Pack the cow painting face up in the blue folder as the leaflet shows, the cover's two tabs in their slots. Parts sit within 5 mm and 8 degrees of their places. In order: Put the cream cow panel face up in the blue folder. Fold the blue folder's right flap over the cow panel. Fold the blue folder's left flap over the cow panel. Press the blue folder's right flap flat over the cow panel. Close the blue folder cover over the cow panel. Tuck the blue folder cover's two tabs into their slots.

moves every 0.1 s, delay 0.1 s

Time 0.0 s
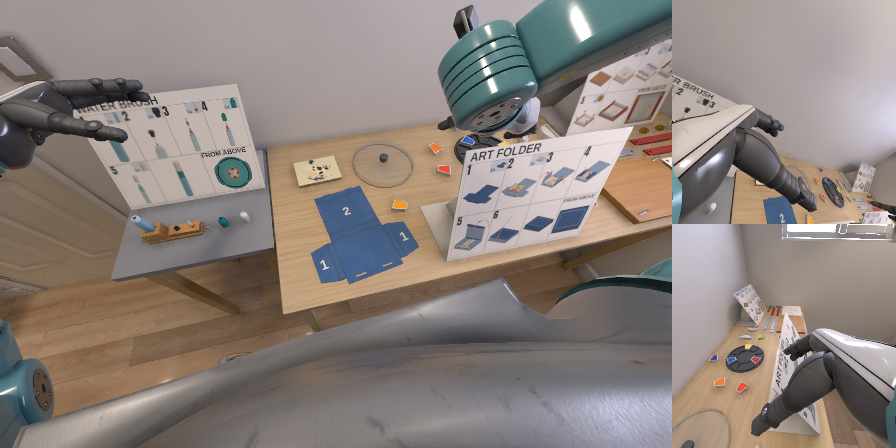C560 R563567340504578563600500493096t515488623i521606624m504606625e594495301 L429548323595518527528493404096t515512623i521394624m504394625e392592237

hold
Lt500502499i500498499
Lt500508497i500491496m500495498
Lt499515492i500485491m500486492
Lt500519487i500478485m500484489
Lt501516487m500485488
Lt502510491i500490491
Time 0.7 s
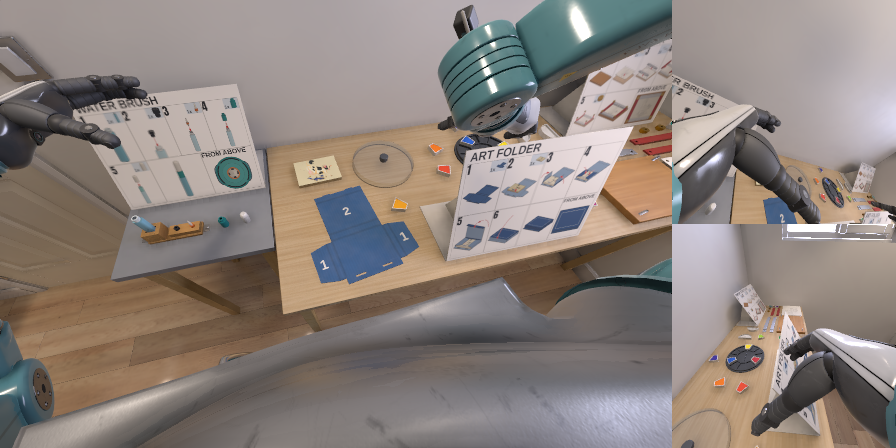C560 R563567340504578563600500493096t515488623i521606624m504606625e594495301 L429548323595518527528494404096t515527616i521381617m504382618e392592237

Lt499505495i500496495m500492493
Lm500495496
Lt499501499i500499499
Rm500498500
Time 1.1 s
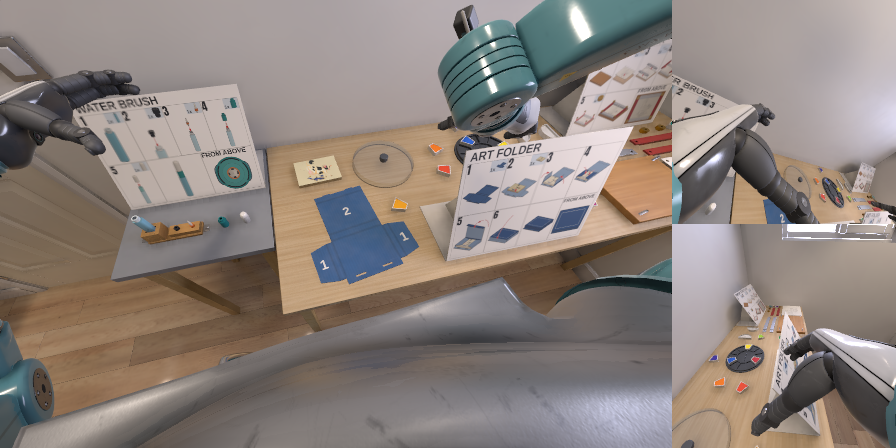C560 R563567340504578563600500493096t515488623i521606624m504606625e594495301 L429548323595518527528494404096t515536607i521371607m504371609e392592237

Ri498500500m500481499
Ri496500500m500456485
Ri495500500m501445462
Rm502459456
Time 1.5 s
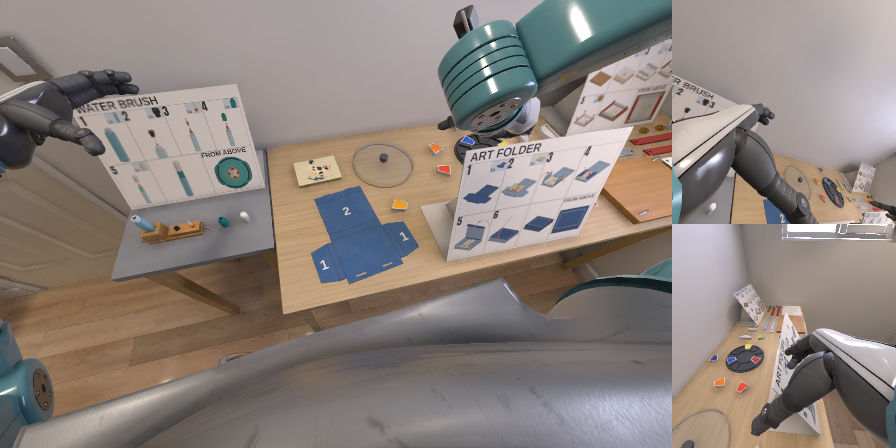C560 R563567340504578563600500493086t515488623i518605624m504572617e594495301 L429548323595518527528494404096t515537606i521370607m504370608e392592237

Ri498500500m502482469
Rm501496487
Rm500499494
Rm500500495
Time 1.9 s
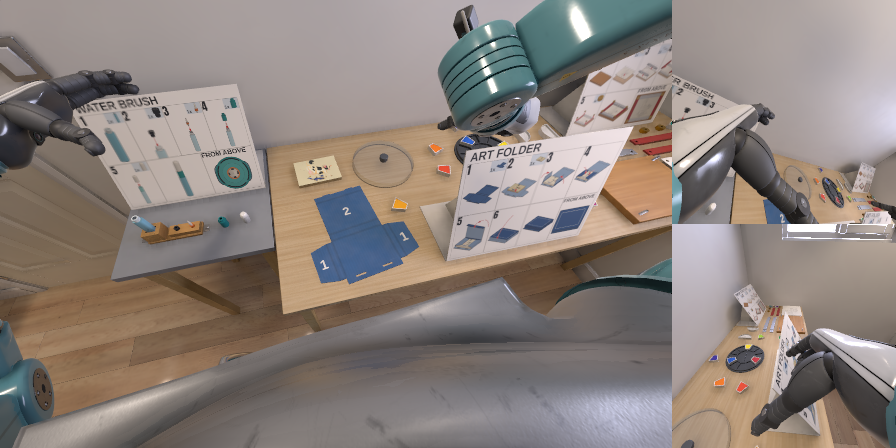C560 R563567340504578563600500493072t515488623i516605624m506544578e594495301 L429548323595519527528494404096t515537606i521370607m504370608e392592237

B500501496
B498502487
B497505475
B495507463
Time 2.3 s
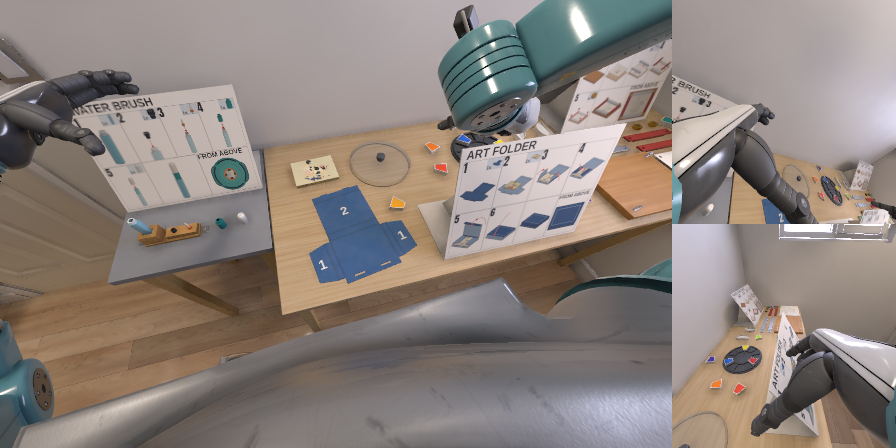C560 R563567340504578563600500493072t515488623i516605624m506544574e594495302 L429548323595518527528493404096t515537606i521370607m504370608e392592236

B494509451
B493511442
B493513434
B492514429
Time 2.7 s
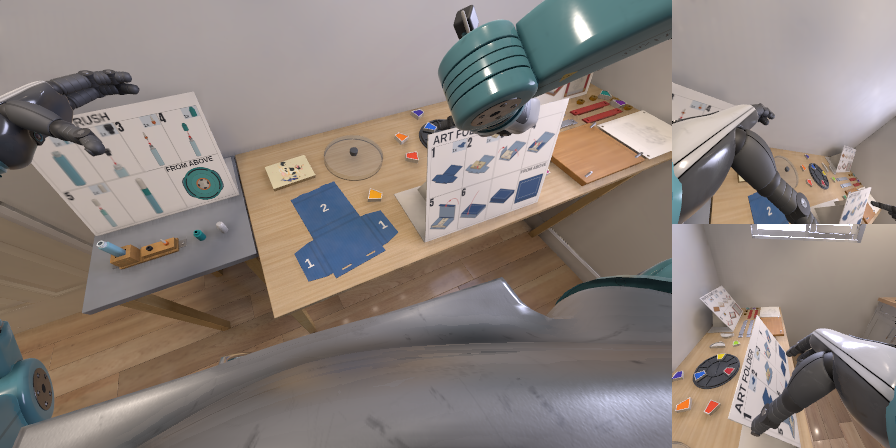C560 R563567340504578563600500493072t515488623i516605624m506544574e593495304 L429548323595519527528494404096t515537606i521370607m504370608e392592235

B491514425
B491514424
B492514425
B492514429
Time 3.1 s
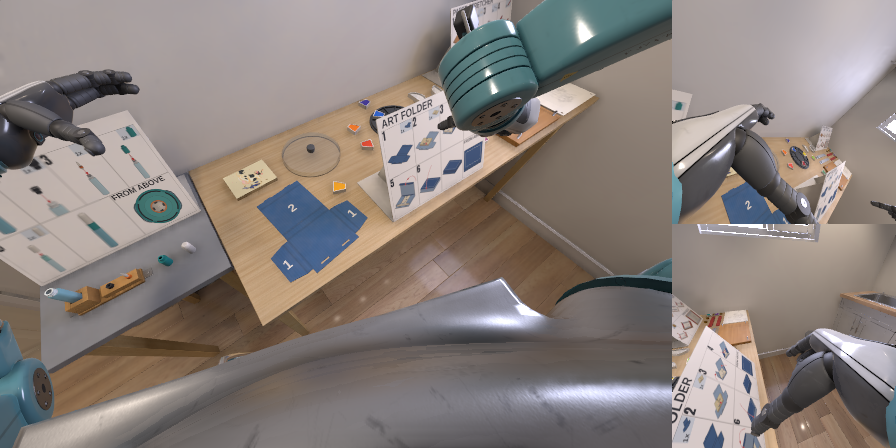C560 R563567340504578563600500493072t515488623i516605624m506544574e593495305 L429547323595519527528494404096t515537606i521370607m504370608e392592235

B492513434
B493511442
B495509451
B496507461
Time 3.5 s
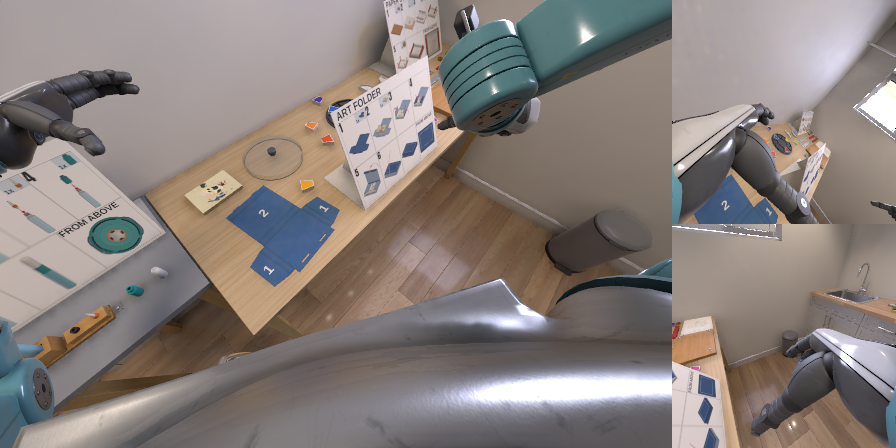C560 R563567340504577563600500493072t515488623i516605624m506544574e593495304 L429547323595519527528494404096t515537606i521370607m504370608e392592236

B497505473
B498503486
hold
hold
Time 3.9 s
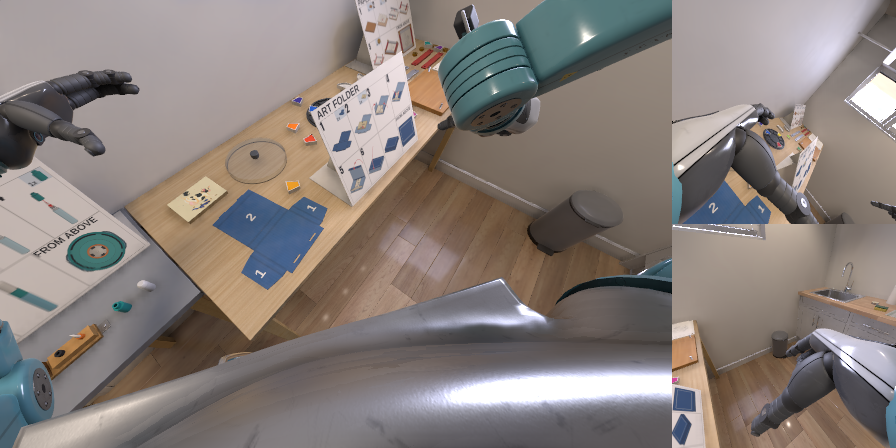C560 R563567340504578563600500493072t515488623i516605624m506544574e594495302 L429548323595519527528494404096t515537606i521370607m504370608e392592237

hold
hold
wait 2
R501503498498501501500
R502507496496502504500
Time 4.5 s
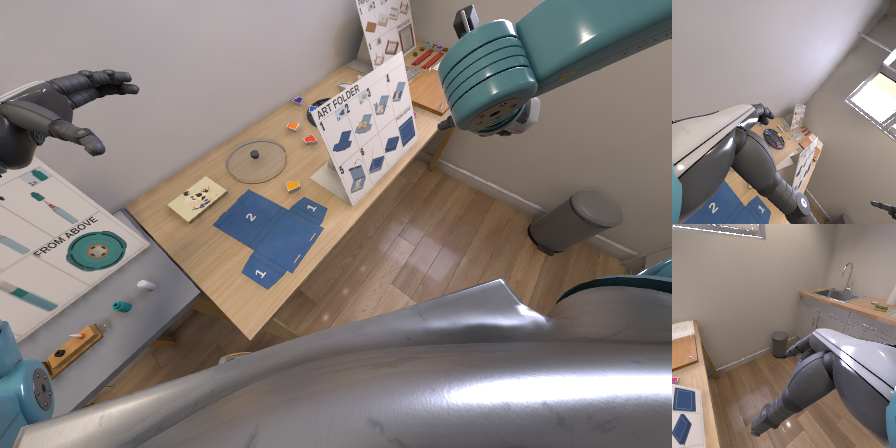C560 R563567340504578563600500493072t515488623i516605624m506544574e594495301 L429548323595518527528494404096t515537606i521370607m504370608e392592237

R504511492494504507500e508503495
R505515488491506509500e511502493
R503519484488508512500e514504492
R500523481485510516500e519507491
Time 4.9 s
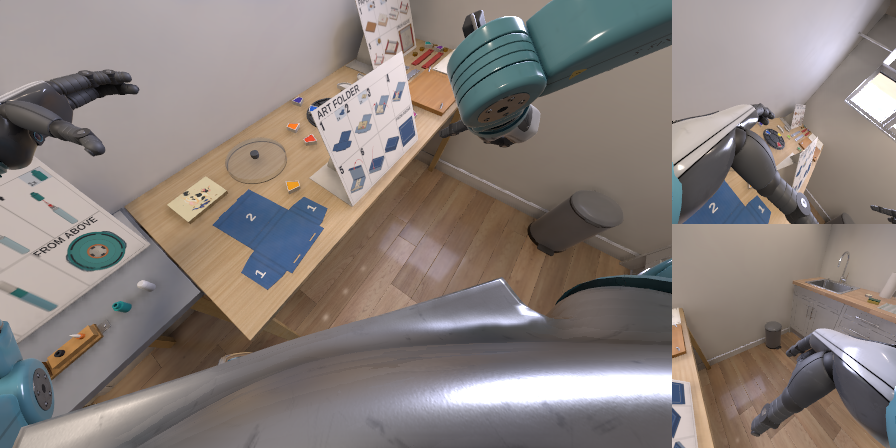C560 R564571337501583556599508487072t515488623i516605624m506544574e598496300 L429548323595518527528494404096t515537606i521370607m504370608e392592237

R496525477484511521500e522510488
R490525473483513525500e523512487
R482522471482515529500e523516486
R473518472481516533500e526519484
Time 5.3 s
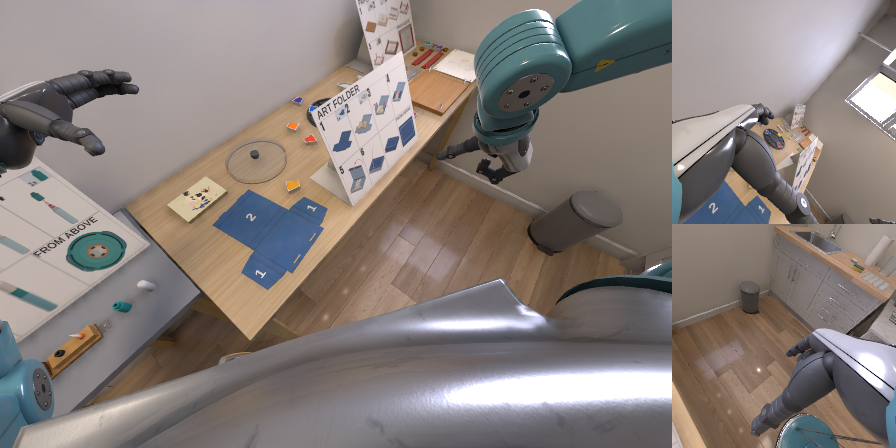C560 R562582327483591538590530468072t515488623i516605624m506544574e606500295 L429548323595519527528494404096t515537606i521370607m504370608e392592237

R464512475481518538500e526523483
R456502481482521542500e527527482
R450491489484524545500e526532482
R448479499485527547500e524537482
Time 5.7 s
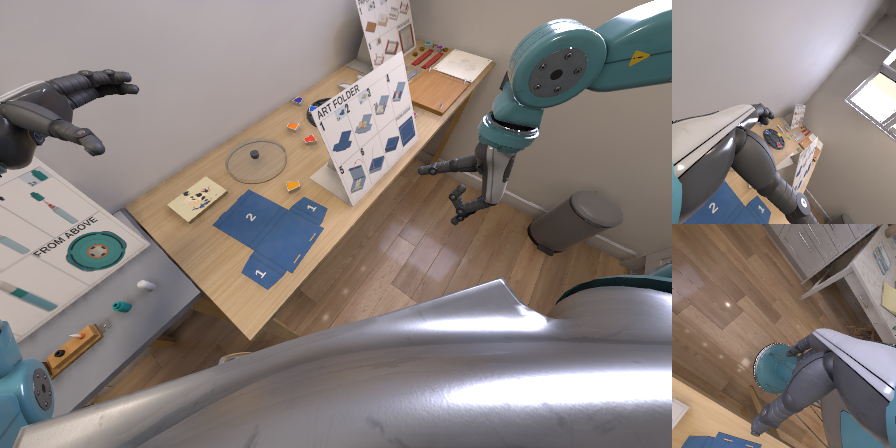C560 R546586316444579525553557437072t515488623i516606624m506544574e616509288 L429548323595518527528494404096t515537606i521370607m504370608e392592237

R451468513485531549500e522541482
R458460527484534550500e520547483
R471456540484537549500e514550484
R486458551482539547500e511554487
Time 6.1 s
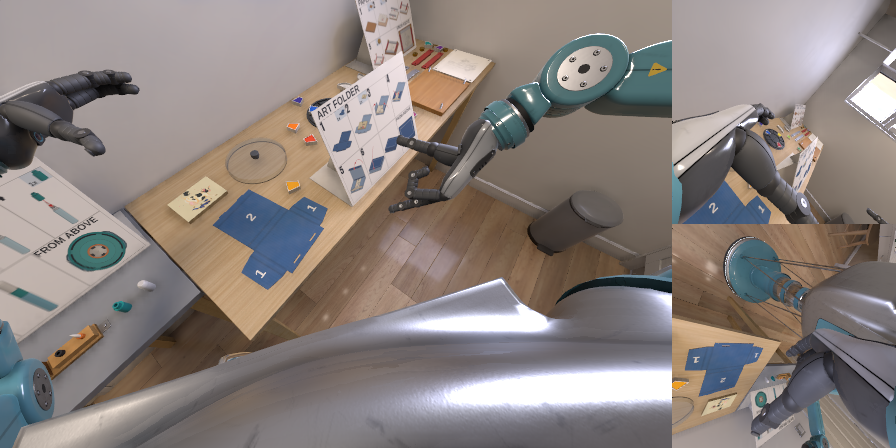C560 R525573321418537544479552417072t515488623i516606624m506544574e625524282 L429548323595519527528494404096t515537606i521370607m504370608e392592237

R500467559479541543500e505555489
R512483562474541539500e500557492
R518501560470539534500e495555496
R520522553467536528500
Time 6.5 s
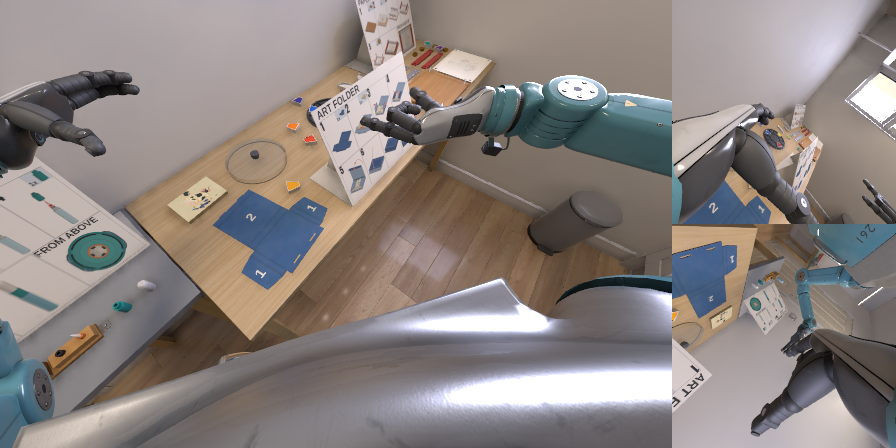C560 R525558345442511581419495442072t515488623i516606624m506544574e628546277 L429548323595519527528494404096t515537606i521370607m504370608e392592237

R516538543464532522500e485551501
R509549530463525515500e481546504
R500555516463518509500e479540507
R491555503464510504500e479534508
